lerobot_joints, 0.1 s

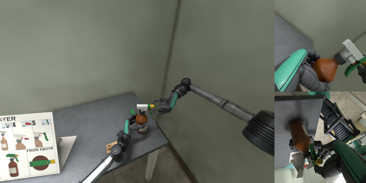R joints 72 31 -75 57 136 -97 139, 496 -56 1080, -7 99 -8, -76 -10 -65, 22, tips 15 29 124, 24 65 126, 6 66 126, -10 41 64, -21 40 58. L joints -2 19 -35 102 108 19 -6, 489 11 967, 57 -82 -8, -82 -57 0, 67, tips 15 -3 124, 21 -85 125, 4 -86 126, -12 -86 122, -27 -82 109. Torso joints 367. Base. Camera 100 6 1444, 82 6 -56, 7 -100 0
{"right_j1.pos": 72.3, "right_j2.pos": 31.3, "right_j3.pos": -75.1, "right_j4.pos": 57.3, "right_j5.pos": 135.7, "right_j6.pos": -96.7, "right_j7.pos": 139.4, "right_grip.pos": 22, "right_thumb_x.pos": 14.9, "right_thumb_y.pos": 28.8, "right_thumb_z.pos": 124.4, "right_index_x.pos": 23.6, "right_index_y.pos": 65.1, "right_index_z.pos": 125.6, "right_middle_x.pos": 6.3, "right_middle_y.pos": 65.5, "right_middle_z.pos": 125.8, "right_ring_x.pos": -9.7, "right_ring_y.pos": 41.1, "right_ring_z.pos": 64.5, "right_little_x.pos": -21.3, "right_little_y.pos": 39.6, "right_little_z.pos": 58.1, "left_j1.pos": -1.7, "left_j2.pos": 19.3, "left_j3.pos": -35.2, "left_j4.pos": 101.7, "left_j5.pos": 108.3, "left_j6.pos": 19.0, "left_j7.pos": -6.3, "left_grip.pos": 70, "left_thumb_x.pos": 15.2, "left_thumb_y.pos": -3.0, "left_thumb_z.pos": 124.3, "left_index_x.pos": 21.4, "left_index_y.pos": -85.2, "left_index_z.pos": 125.3, "left_middle_x.pos": 4.5, "left_middle_y.pos": -85.6, "left_middle_z.pos": 125.7, "left_ring_x.pos": -12.2, "left_ring_y.pos": -85.6, "left_ring_z.pos": 121.9, "left_little_x.pos": -27.4, "left_little_y.pos": -81.8, "left_little_z.pos": 108.6, "t1.pos": 367.2, "forward.pos": 0.0, "left.pos": 0.0, "turn_left.pos": 0.0}

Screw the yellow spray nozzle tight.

{"right_j1.pos": 72.3, "right_j2.pos": 31.2, "right_j3.pos": -75.1, "right_j4.pos": 57.3, "right_j5.pos": 135.7, "right_j6.pos": -96.7, "right_j7.pos": 139.4, "right_grip.pos": 23, "right_thumb_x.pos": 15.0, "right_thumb_y.pos": 29.4, "right_thumb_z.pos": 124.4, "right_index_x.pos": 23.6, "right_index_y.pos": 64.5, "right_index_z.pos": 125.7, "right_middle_x.pos": 6.4, "right_middle_y.pos": 66.3, "right_middle_z.pos": 125.9, "right_ring_x.pos": -9.7, "right_ring_y.pos": 40.6, "right_ring_z.pos": 65.8, "right_little_x.pos": -21.2, "right_little_y.pos": 39.6, "right_little_z.pos": 59.7, "left_j1.pos": -1.7, "left_j2.pos": 19.3, "left_j3.pos": -35.2, "left_j4.pos": 101.8, "left_j5.pos": 108.3, "left_j6.pos": 18.9, "left_j7.pos": -6.3, "left_grip.pos": 75, "left_thumb_x.pos": 15.1, "left_thumb_y.pos": -0.6, "left_thumb_z.pos": 124.3, "left_index_x.pos": 21.3, "left_index_y.pos": -87.9, "left_index_z.pos": 125.3, "left_middle_x.pos": 4.4, "left_middle_y.pos": -89.0, "left_middle_z.pos": 125.7, "left_ring_x.pos": -12.2, "left_ring_y.pos": -88.9, "left_ring_z.pos": 121.9, "left_little_x.pos": -27.4, "left_little_y.pos": -85.0, "left_little_z.pos": 108.6, "t1.pos": 367.2, "forward.pos": -0.1, "left.pos": -0.1, "turn_left.pos": 0.0}
